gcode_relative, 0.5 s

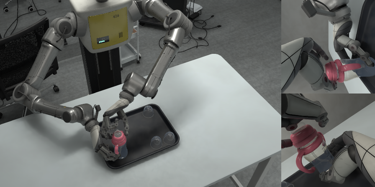R 745 -214 41, 55 71 -44, 79 -61 0, 50, tips 13 15 134, 26 81 135, 7 82 135, -11 47 60. L 733 -215 139, 78 -19 -59, 20 98 -5, 42, tips 12 -10 134, 16 -90 135, 7 -47 80, -11 -44 71. Camera 1476 -443 1207, -62 29 -73, 43 90 -1

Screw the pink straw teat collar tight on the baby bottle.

T1 G91 G1 X0.1 Y1.1 Z0.5 A0.0 B0.0 C0.0 S35.2
T2 G91 G1 X2.2 Y2.5 Z0.9 A0.2 B1.7 C20.3 S41.1
